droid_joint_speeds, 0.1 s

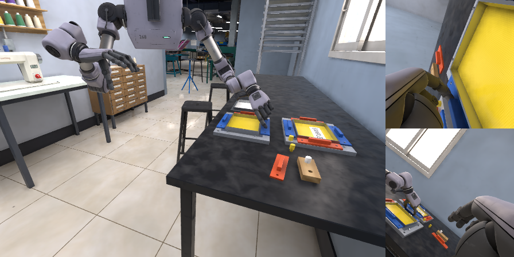R joints 21 10 117 78 -92 -40, 487 -92 1034, 11 55 -83, 17 81 56, 96, tips 15 -12 123, 26 105 124, 5 106 125, -16 106 122, -40 102 103. L joints -15 35 109 4 -44 -11, 458 486 841, 27 54 -80, -92 38 -6, 43, tips 15 -8 124, 24 -86 125, 5 -45 63, -12 -43 56, -28 -40 51. Torso joints 450. Base. Camera 1167 78 1132, -91 11 -40, 11 99 2

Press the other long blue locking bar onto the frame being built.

[-0.01, 0.03, 0.01, 0.02, 0.01, 0.01, 0.00, 0.000, 0.000, 0.000, 0.000, 0.000, 0.000, 0.000, 0.000, 0.000, 0.000, 0.000, 0.000, 0.000, 0.000, 0.000, -0.02, -0.12, -0.09, -0.08, 0.10, -0.05, 0.71, 0.000, 0.000, 0.000, 0.000, 0.000, 0.000, 0.000, 0.000, 0.000, 0.000, 0.000, 0.000, 0.000, 0.000, 0.000, 0.000, 0.000, 0.000, 0.00]
